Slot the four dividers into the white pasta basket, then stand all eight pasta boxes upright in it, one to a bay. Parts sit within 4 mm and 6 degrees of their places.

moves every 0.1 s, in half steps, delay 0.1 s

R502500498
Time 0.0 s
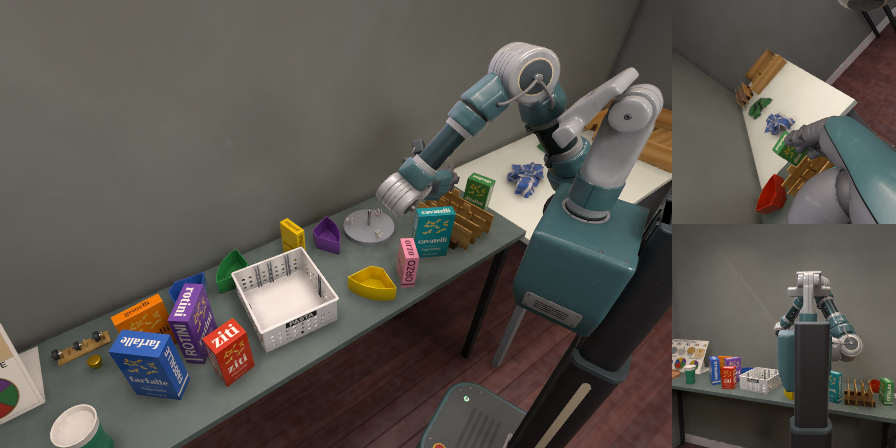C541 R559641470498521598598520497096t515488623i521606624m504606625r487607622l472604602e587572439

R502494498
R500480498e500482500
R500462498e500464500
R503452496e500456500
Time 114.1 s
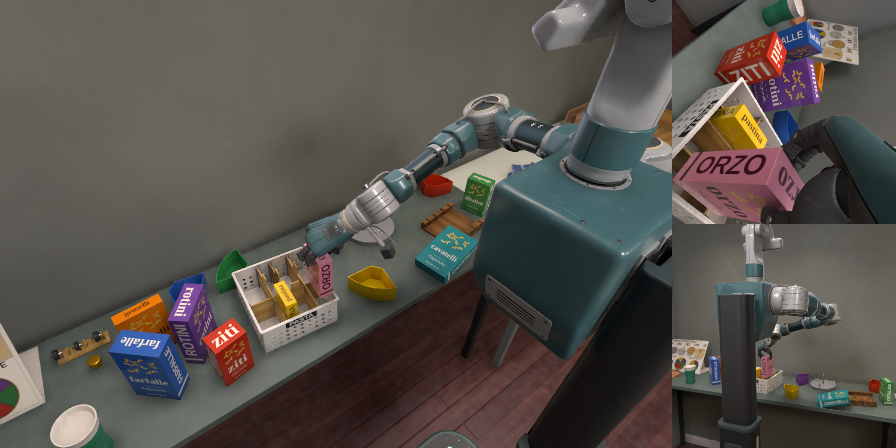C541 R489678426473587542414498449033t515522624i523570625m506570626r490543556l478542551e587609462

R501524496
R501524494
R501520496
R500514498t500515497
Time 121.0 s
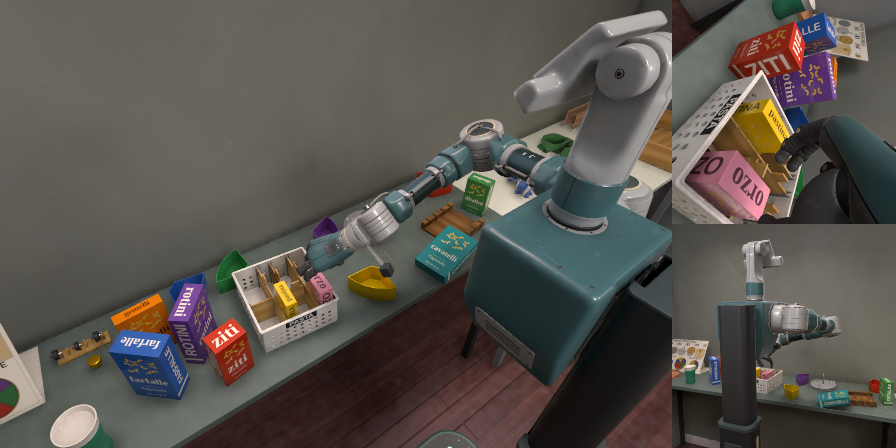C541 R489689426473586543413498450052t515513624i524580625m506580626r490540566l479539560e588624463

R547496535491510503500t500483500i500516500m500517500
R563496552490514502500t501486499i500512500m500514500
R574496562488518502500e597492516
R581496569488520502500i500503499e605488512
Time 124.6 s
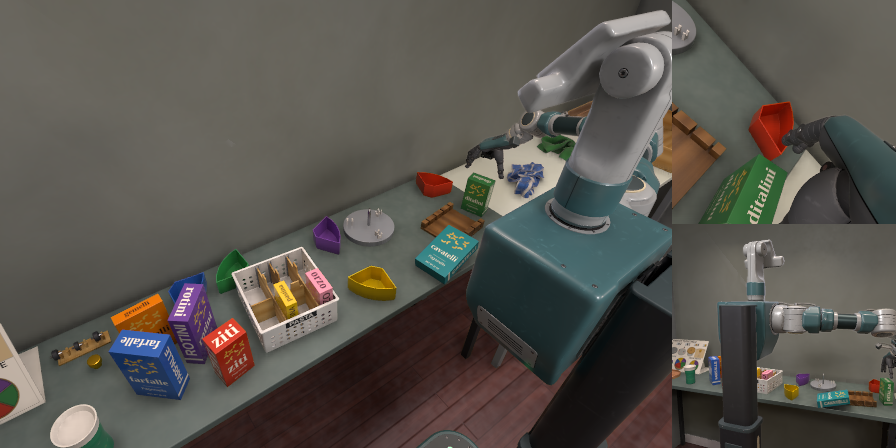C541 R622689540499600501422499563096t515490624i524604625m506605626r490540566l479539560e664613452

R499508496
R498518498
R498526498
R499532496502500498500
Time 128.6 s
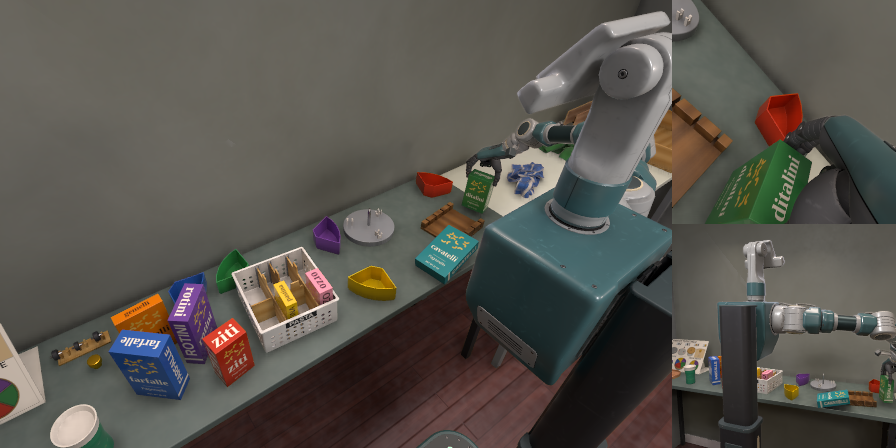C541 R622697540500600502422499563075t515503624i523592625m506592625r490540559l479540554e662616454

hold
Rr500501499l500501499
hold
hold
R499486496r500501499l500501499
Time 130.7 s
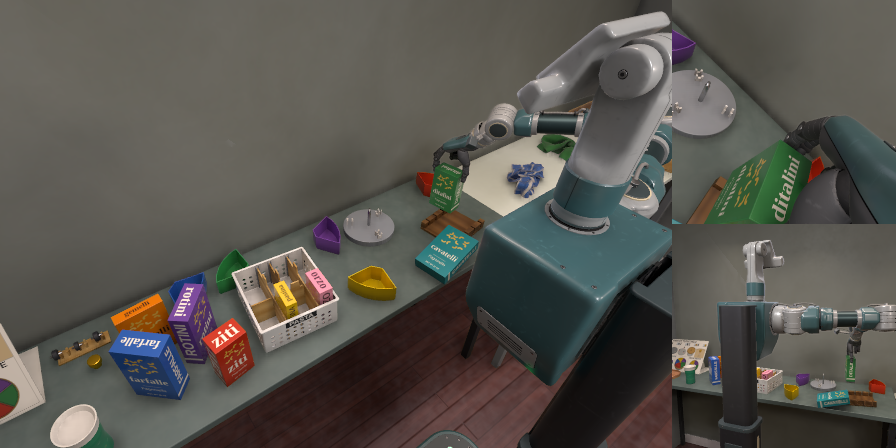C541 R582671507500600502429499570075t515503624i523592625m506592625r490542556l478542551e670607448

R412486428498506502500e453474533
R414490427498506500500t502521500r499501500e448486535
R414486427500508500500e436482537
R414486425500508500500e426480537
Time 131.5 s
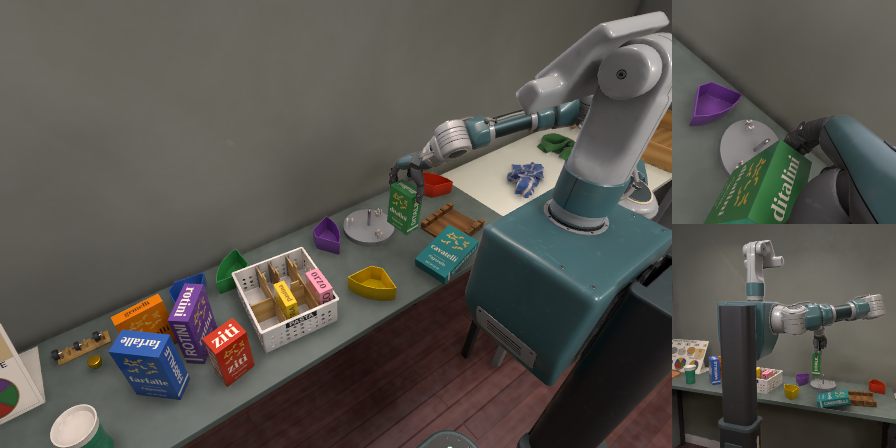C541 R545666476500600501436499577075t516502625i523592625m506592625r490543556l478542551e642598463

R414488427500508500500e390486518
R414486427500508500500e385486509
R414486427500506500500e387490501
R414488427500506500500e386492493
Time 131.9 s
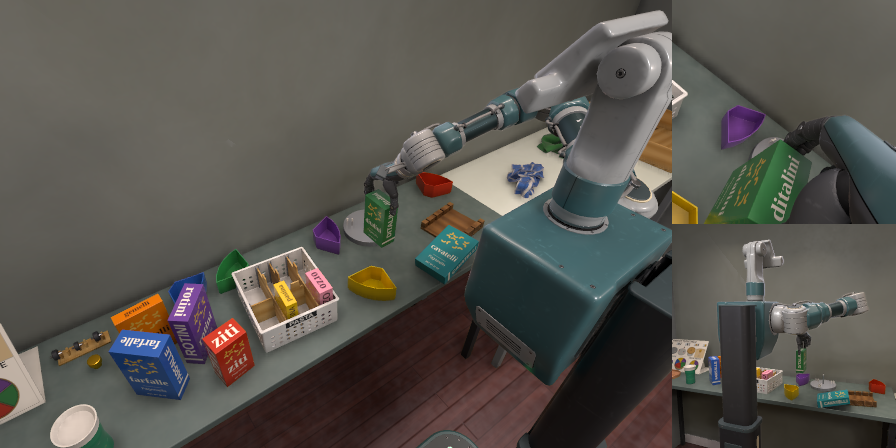C541 R527664461500600501441500581075t516503625i523592625m506592625r490543556l478542551e618594467

R414488427500506500500e385494485
R414488427500506500500e388494477
R416488427500506500500t500521499e391498470
R414492427500506502500e394502462
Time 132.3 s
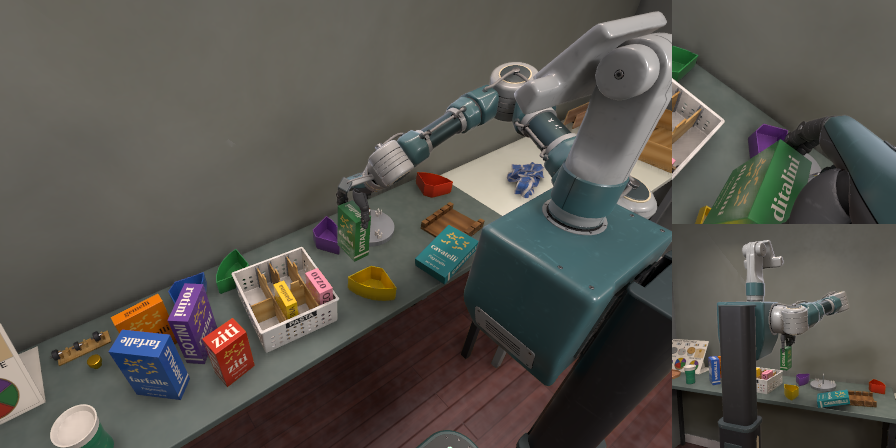C541 R509662446501600500444500583075t516503625i523592625m506592625r490543556l478542551e593592464

R416498427500506502500e396506454
R418504429500506500500e400512449
R421508434502506500500e409514446
R432510443502506500500e422526450
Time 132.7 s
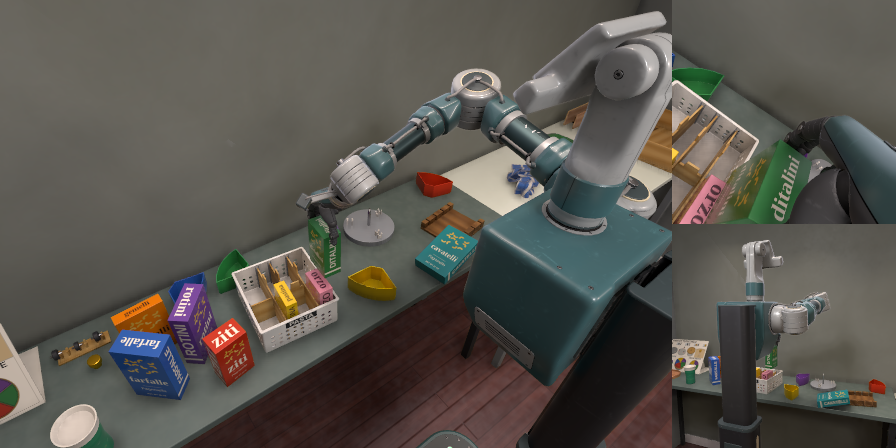C541 R491662431501600500449500586075t516503625i523592625m506592625r490543556l478542551e571593454

R446510454e443544463
R466508469500502502500e465548479
R481506481500502502500e480534487
R493502491
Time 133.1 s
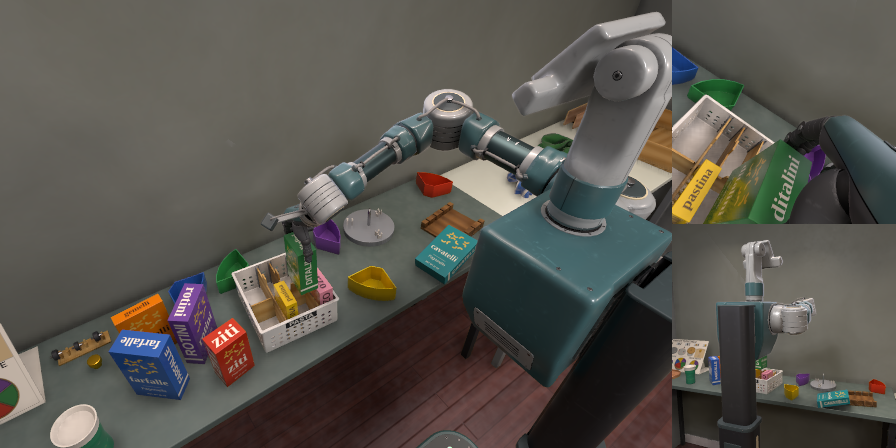C541 R478664421501600501451500587075t516503625i523592625m506592625r490543556l478542551e558601446

R499500494
hold
hold
hold
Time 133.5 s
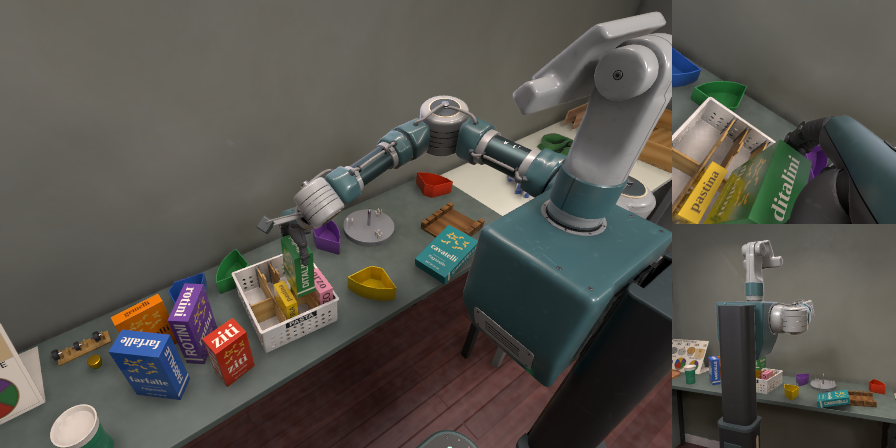C541 R477664419500600501452500588075t516503625i523592625m506592625r490543556l478542551e556602445

hold
R502498500
R504500501t499521500
R504500501
hold
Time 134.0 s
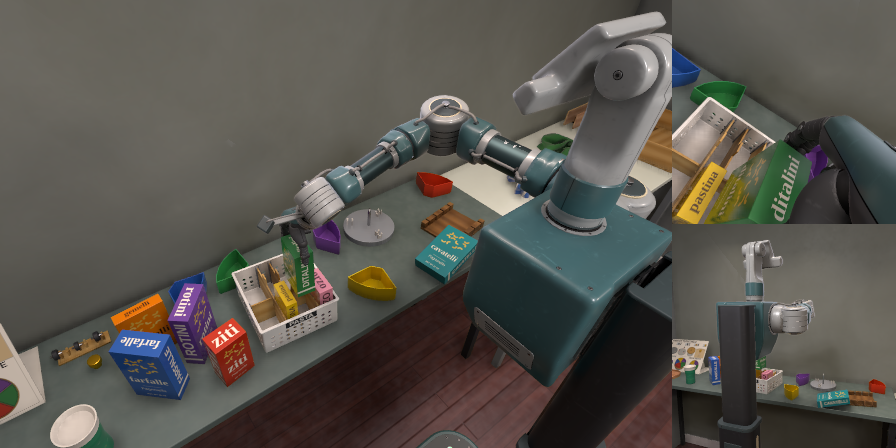C541 R478665420500600501452500588075t515502625i523592625m506592625r490543556l478542551e557602446

hold
R501500496e502510502
R501502496e500522502
R503508496e500528502
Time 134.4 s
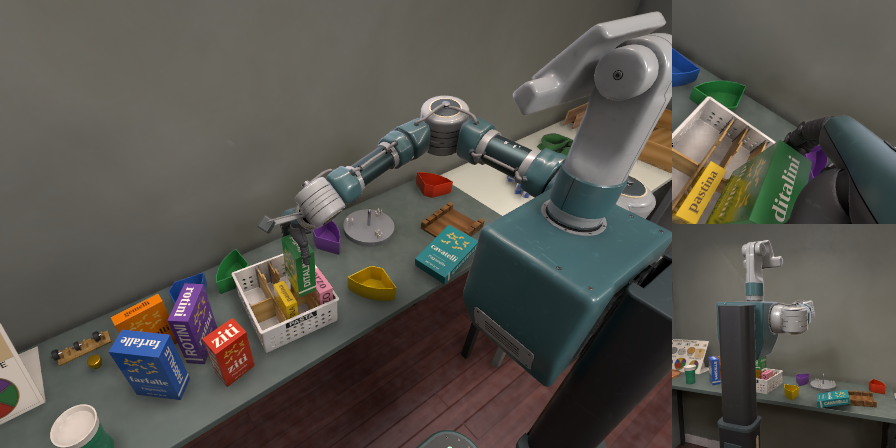C541 R478665420500600501452500588075t514502625i523592625m506592625r490543556l478542551e557603446

R503514496498502498500e502526502
R503524496
R503530494t502521499
R503532496e504558501
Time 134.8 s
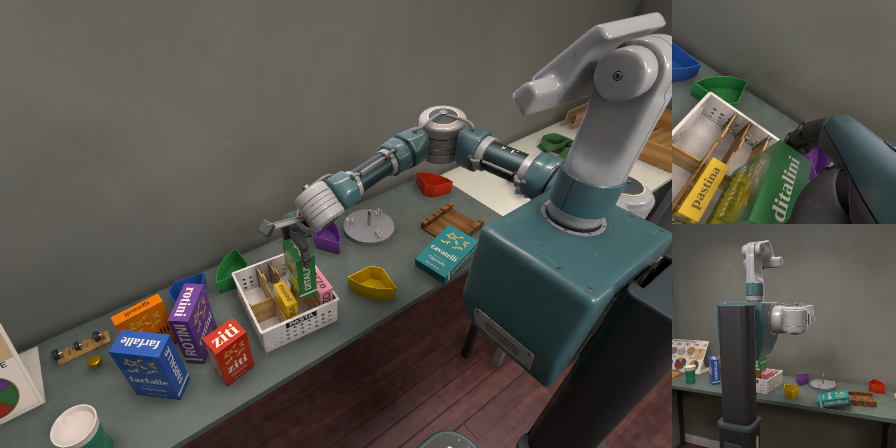C541 R478668420501600500453501588075t514502625i523592625m506592625r490543556l478542551e557609446

R500528498e506562501
R502526500e504546499
R500520498e502528498
R501518496e502524498
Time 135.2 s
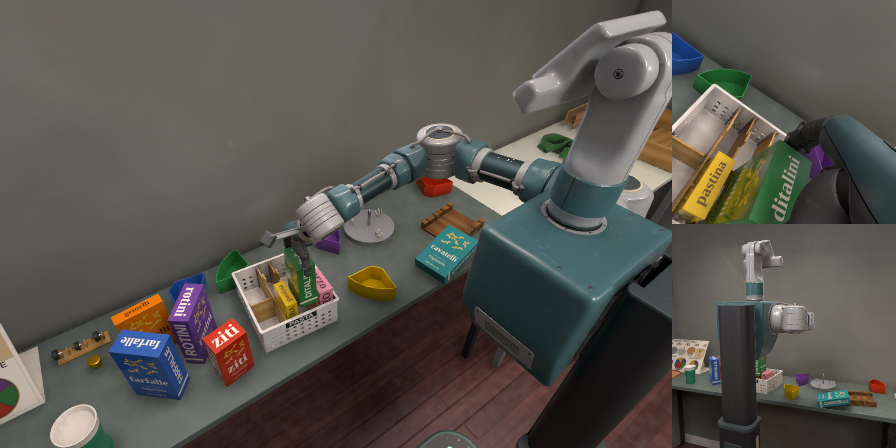C541 R478675420501600500453501588075t515503625i523592625m506592625r490543556l478542551e557620446

R501514496e504526499
R502510498e506528499
R502506498e504522499
hold
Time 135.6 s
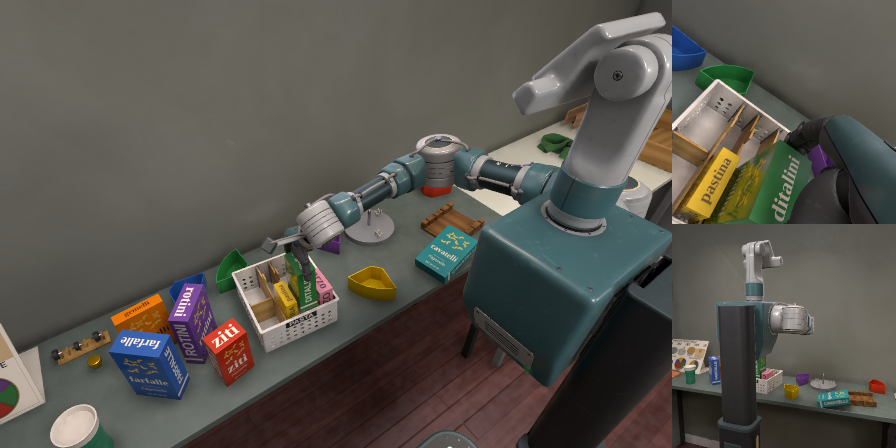C541 R478678419501600500453501588075t515503625i523592625m506592625r490543556l478542551e558624445

hold
hold
R500500498
R500500498
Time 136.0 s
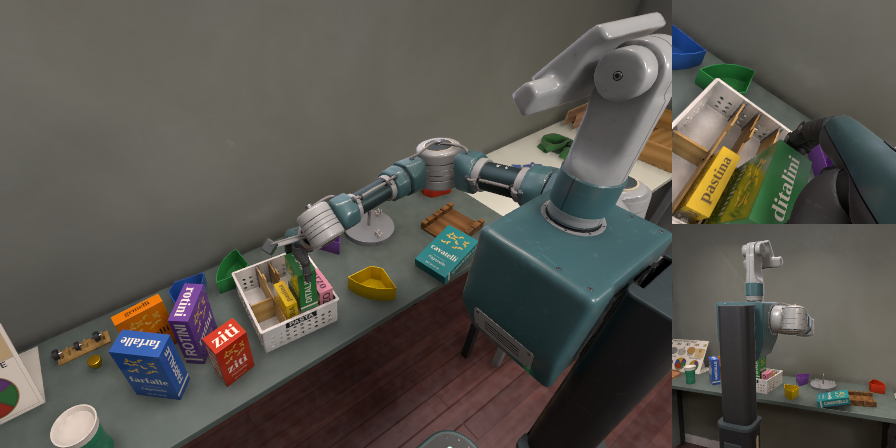C541 R478678419501600500453501588075t515503625i523592625m506592625r490543556l478542551e558625445

R500500498
R500500498500498500500
R500504498
R500508500502498500500
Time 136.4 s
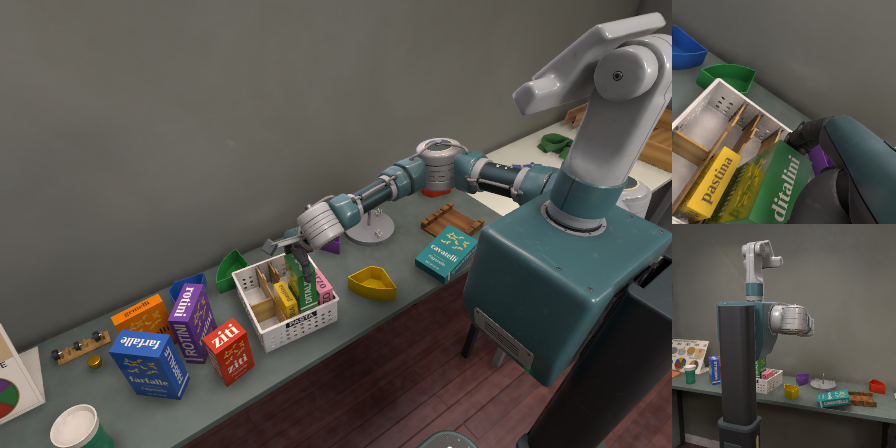C541 R478679420501600500452501588075t515503625i523592625m506592625r490543556l478542551e558626445

R500512500
R500514498
R502512498
R502506498
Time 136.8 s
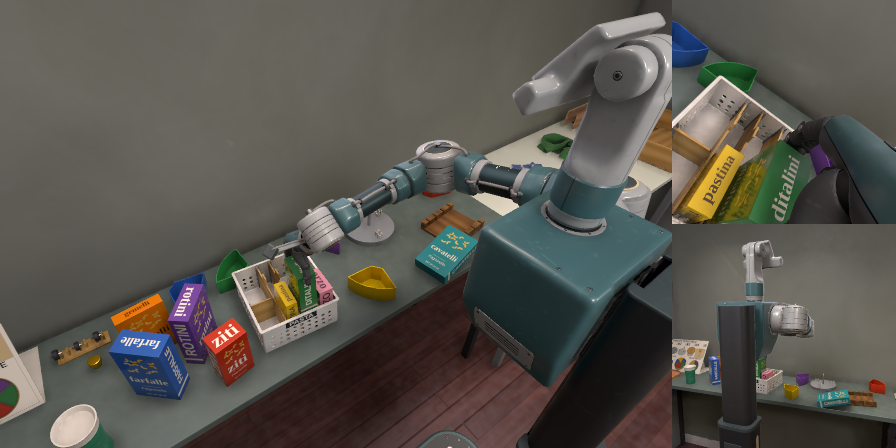C541 R478682420501600501451500587075t515503625i523592625m506592625r490543556l478542551e558627445

R502502498
hold
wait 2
R500504498
R500512498498498500500e505522497
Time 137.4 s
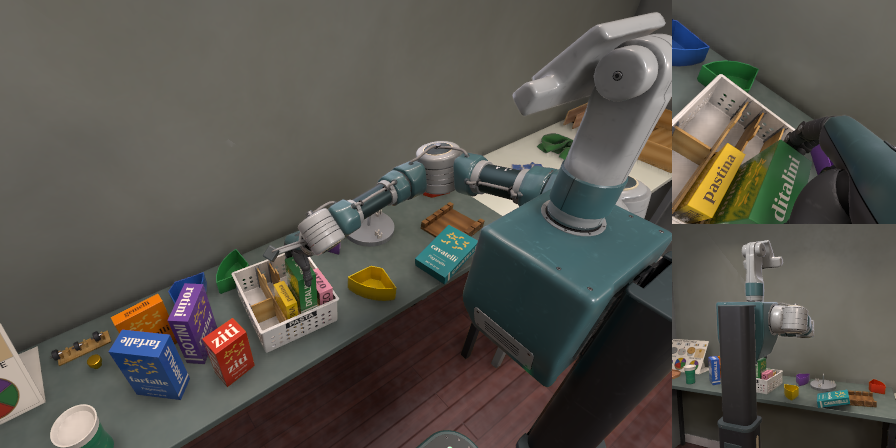C541 R478682420501600501451500587075t516503625i523592625m506592625r490543556l478542551e559627445

R500522498e507538493
R500532500
R500542498
R500548498e506540489
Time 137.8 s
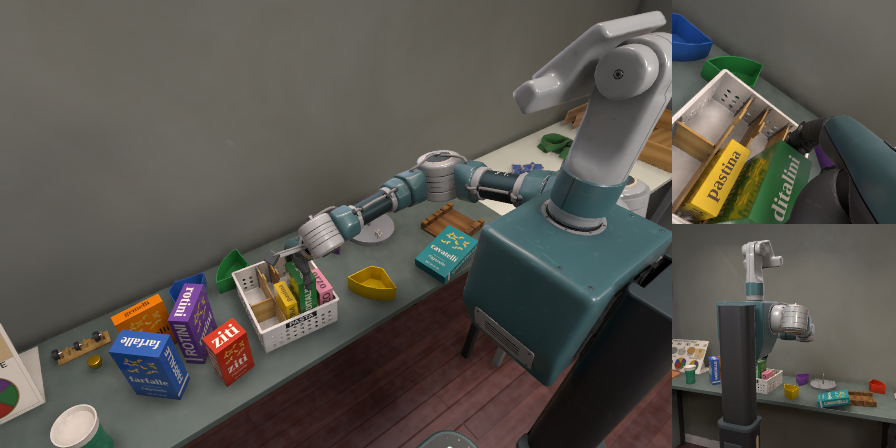C541 R478687420501600500451501587075t516503625i523592625m506592625r490543556l478542551e560633444

R502546498e510548487
R502540498e508536489
R500528498e503520492
R500520498
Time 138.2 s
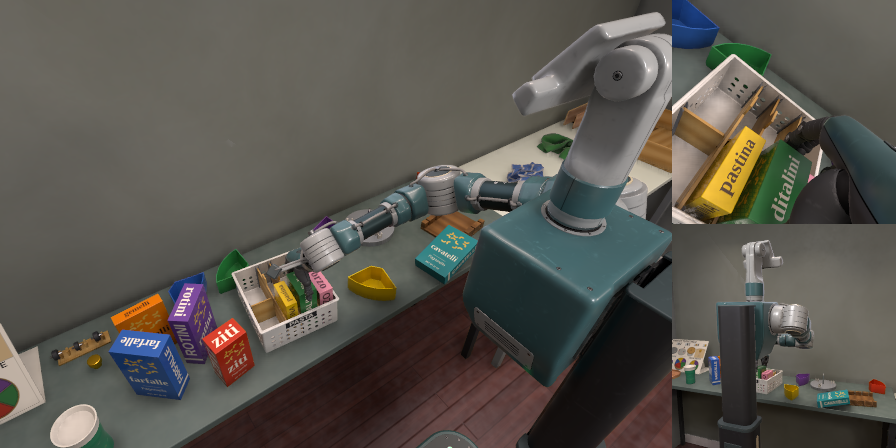C541 R478698420501600500451501587075t516503625i523592625m506592625r490543556l478542551e561642441

R500512498
R502506498t500520499i500490501m499489500
R502502498
hold
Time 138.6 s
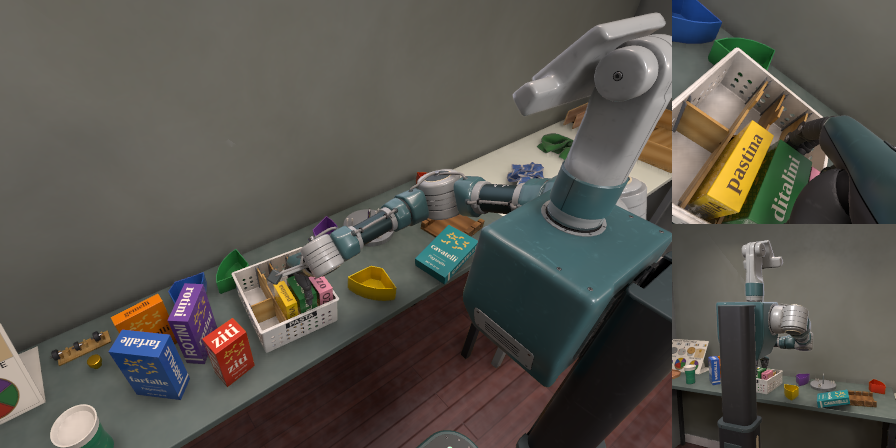C541 R477700420501600500451501587075t516503624i523592625m506592625r490543556l478542551e561643441

R500502498
hold
Rt500515500i500493500m500492500
Rt500505500i500498500m500497500
Rt500499500i500501500m500501500
Rt500499500i500502500m500502500
Rt500499500i500502500m500502500
Rt500499500i500502500m500502500
Rt500494500i500505500m500505500r500499501l500499501
Rt500494500i500505500m500505500r500498504
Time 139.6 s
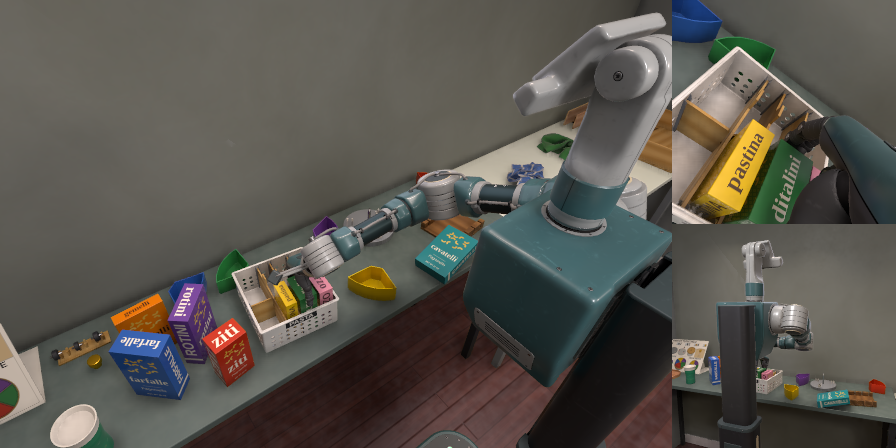C541 R477700420501600500451501587081t516499624i524595625m506595626r490543556l478542551e561643441

Rm500504500l501498505
Rr500499507l501499503
Rl501499505
R500494498r500500504
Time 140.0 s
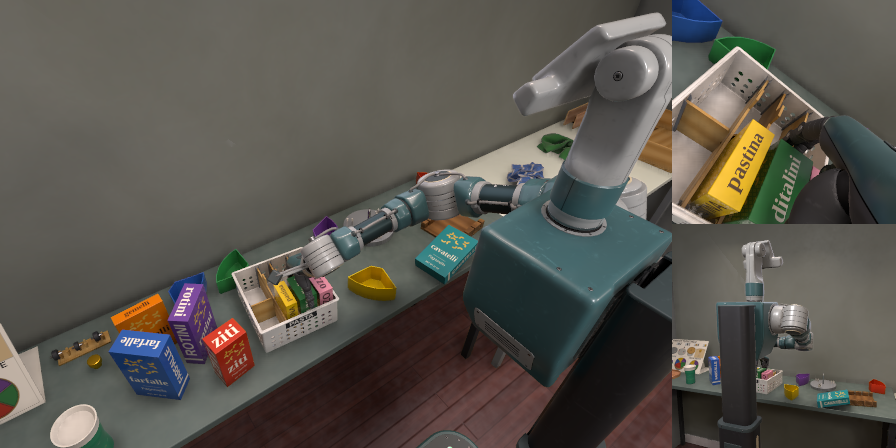C541 R477700420501600500451501587092t515493624i524600625m506600626r490541561l478540555e561643441

R500488498r500500502l500500504
R502476498l500500502
R502466498r500500501
R500458498
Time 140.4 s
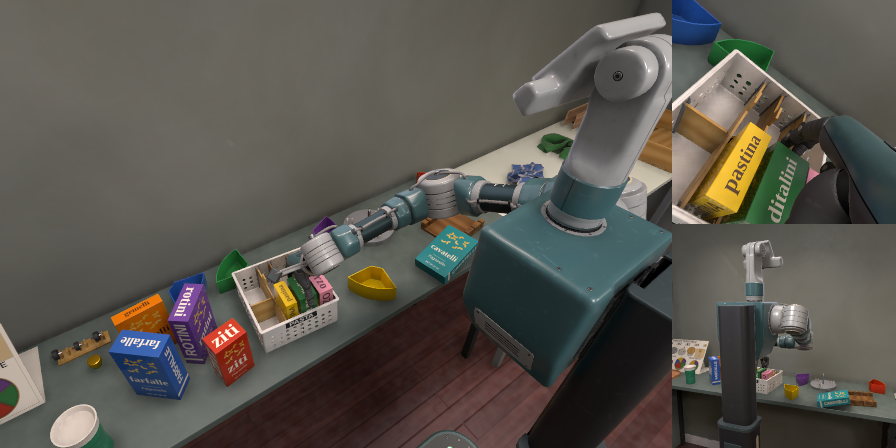C541 R477698420501600500451501587092t515493624i524600625m506600626r490540565l478539559e561642441

R500456498
R500464498
R500474498
R500486498e497486504
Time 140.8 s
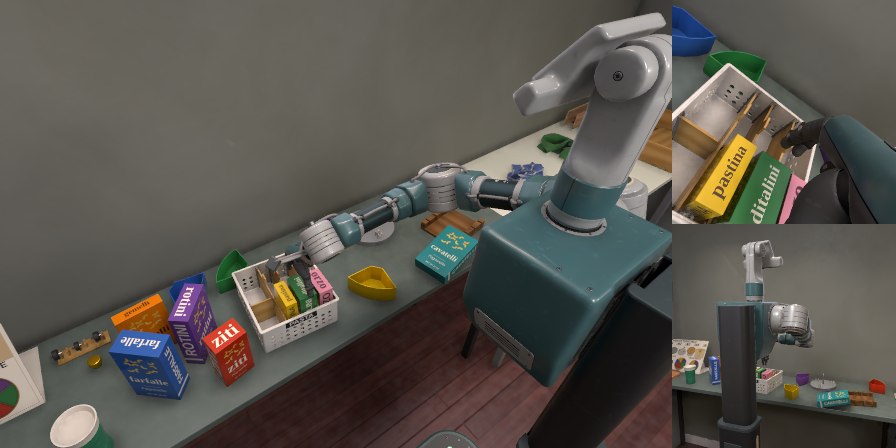C541 R478689420501600500451501587092t515493624i524600625m506600626r490540566l478539559e561639442

hold
hold
hold
B499501499
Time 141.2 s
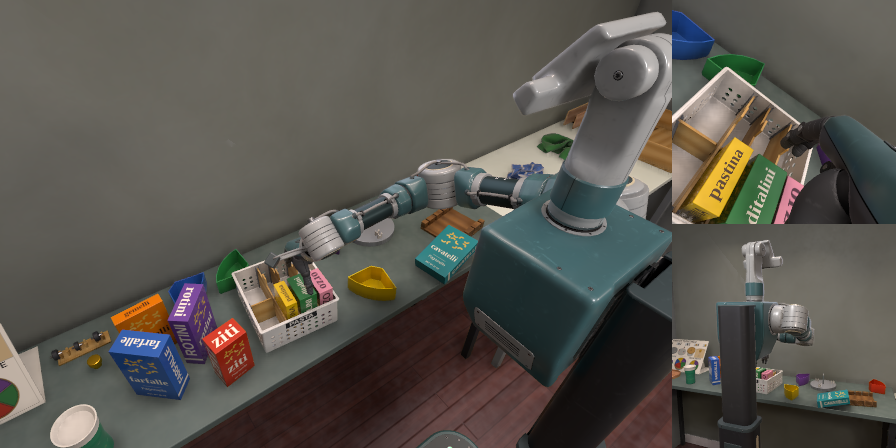C541 R477688420501600500450501587092t515493624i524600625m506600626r490540566l478539559e560637443

B494507492
B484519479
B474531465
B469539458
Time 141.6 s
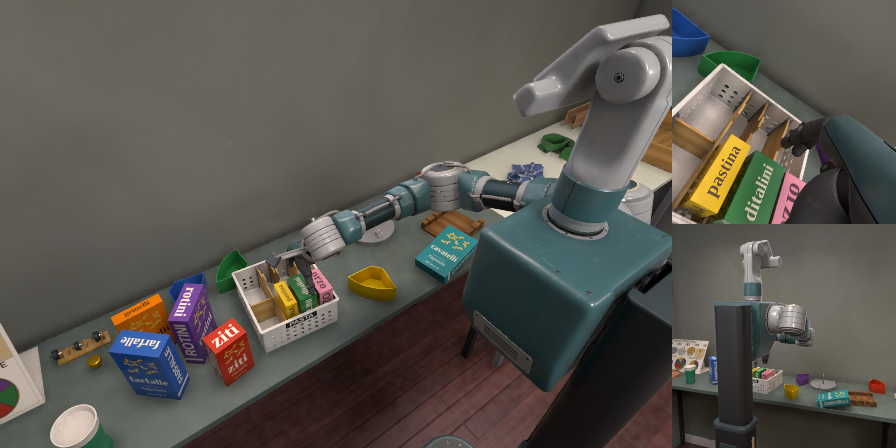C541 R479688420501600499454501589092t515493624i524600625m506600626r490540566l478539559e562637440

B469538459
R500500500 B475531467
B485518480
hold
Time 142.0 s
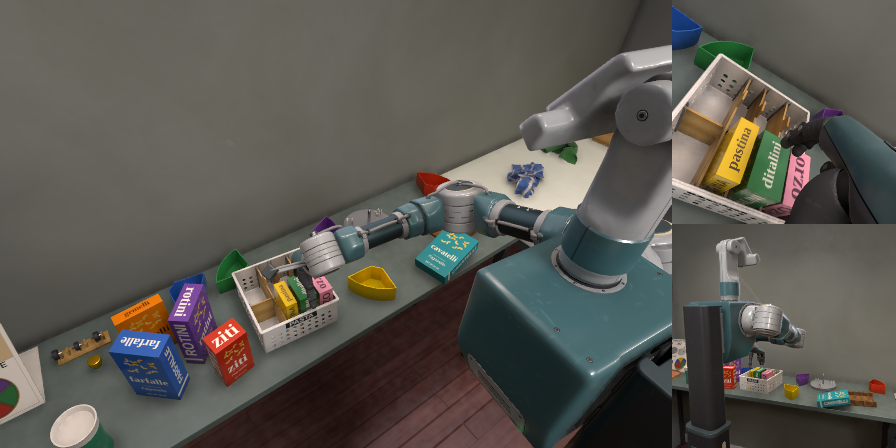C541 R481687410501600500464500593092t515493624i524600625m506600626r490540566l478539559e567637423

hold
hold
hold
hold
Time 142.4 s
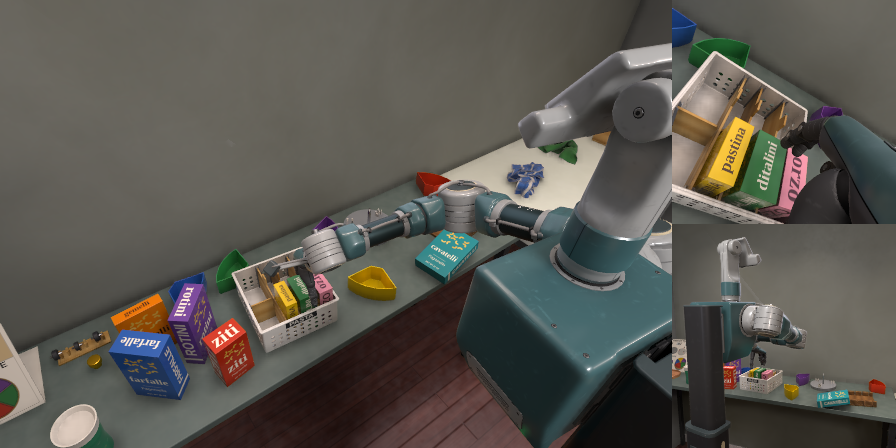C541 R482688413501600499465501594092t515493624i524600625m506600626r490540566l478539559e568637422

hold
hold
hold
hold
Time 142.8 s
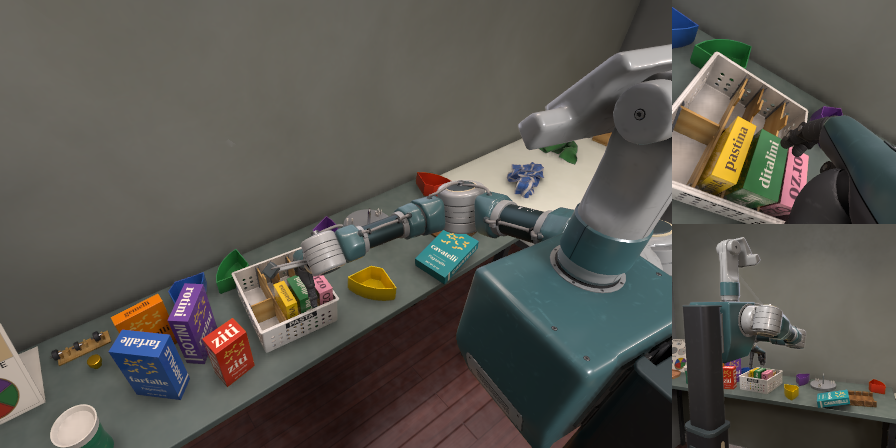C541 R482688412501600500464501593092t515493624i524600625m506600626r490540566l478539559e568637422

hold
Ri500502499
Rt500493498i499509496m500505498r500500503l501500501
Rt499483493i498516492m499513494r499507526l501499514
Rt500476487i498522487m499523488r496541547l497516538
Rt499479486i498520486m498523486r494574538l492557540
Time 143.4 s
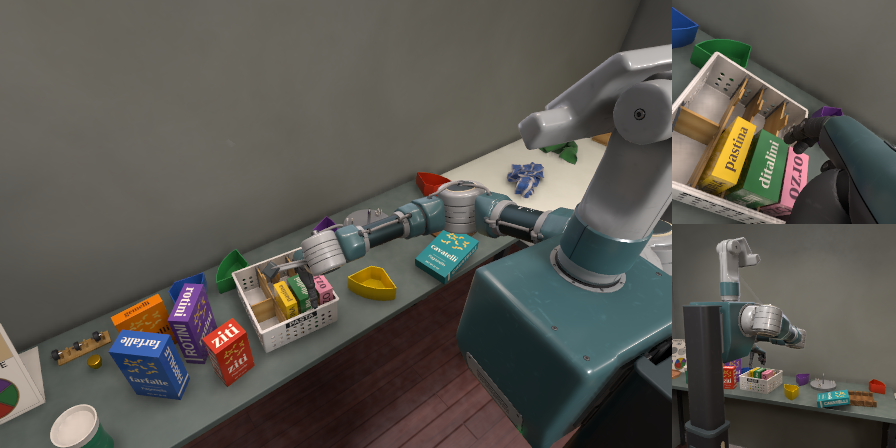C541 R482688412501600500464501593096t515485622i523609621m506606623r490540575l479538563e568637422

Rt497488490i499514490m499514491r498579509l489583509
Rt500495495m499508494r501544494l493565486
Rt501498497i500502498r503515494l498530479
Rr502508495l501508490
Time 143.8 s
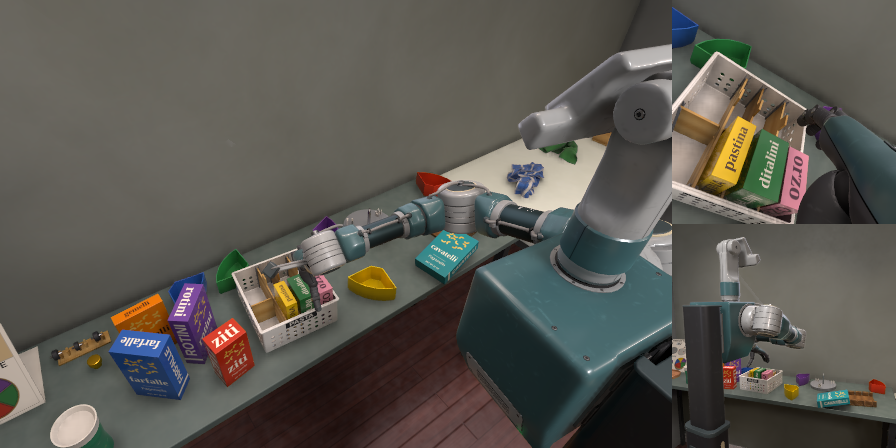C541 R482688412501600500464501593096t513464608i521630608m504628610r486622609l469617593e568637422

R504500501t500504504i500493505m500494505r501500502l503495505
R511500506500498502500t500511509i500488510m500488510r500497504
R524502514497498504500t500507506i500499500m500499500r500496504l501499501
R541504524495496505500t500506504i500498501m500499500r500495504l500499500
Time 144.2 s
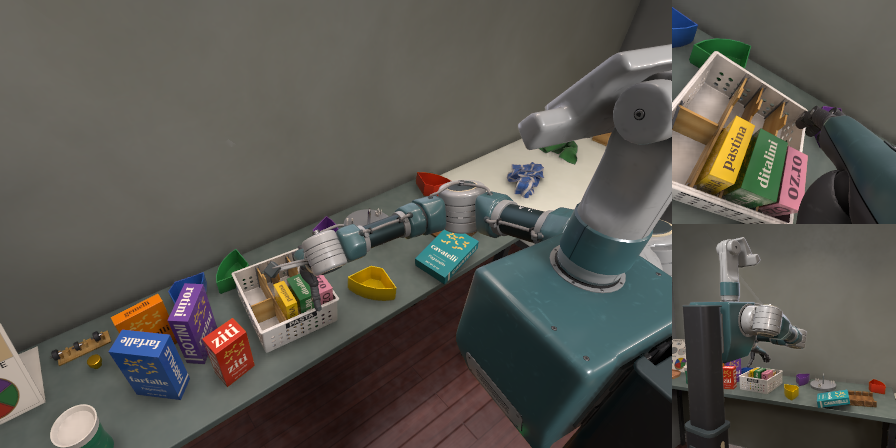C541 R483688413500600499464501593096t515471613i521622614m504622615r487624610l472616593e571638424

R558506535493494509500t500499499i500496503m500496503l500499501
R572508545490494511500t500500499i500498503m500496504r500496503e603506542
R583508553488492512500t500501500i500497503m500495504e621500540
R589508556488490512500i500498502e631500532
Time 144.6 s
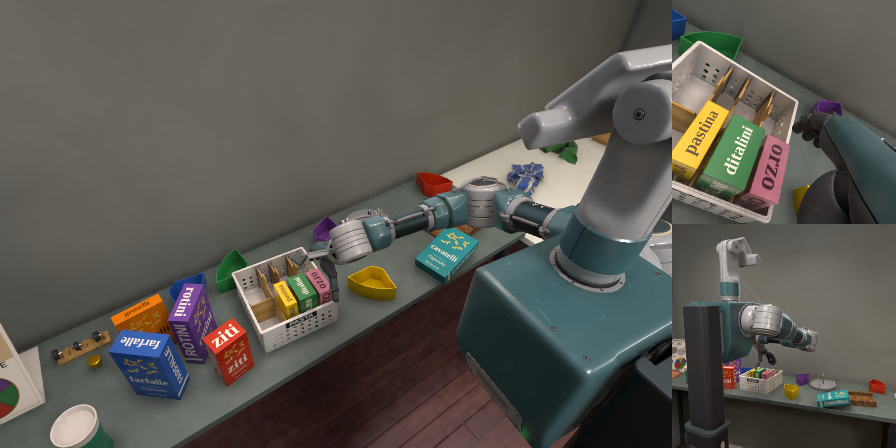C541 R494689420495600494460503592096t515472613i521620615m504621616r487620613l472615594e585639430

R589510556490490513500t500501501i500497502e635500520
R589512556490492515500t500501501e634498508
R589512556490492515500i500497501m500499500e632492497
R589510556490492515500i500500499m500501500e627488489
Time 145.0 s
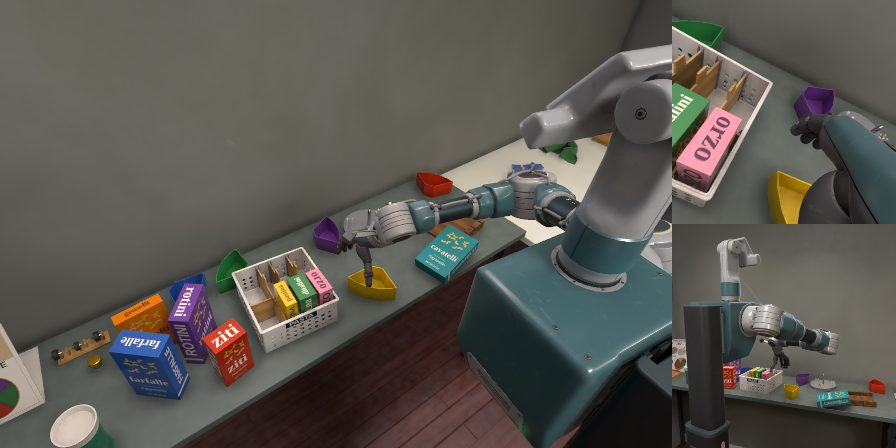C541 R513691432486598486454506588096t515474615i521618617m504618618r487619614l472615594e613639434

R589510556490492515500t500501501i500501500e618484481
R588510558490492515500m500501500e611478476
R588510558490492515500
R587510555492492515500
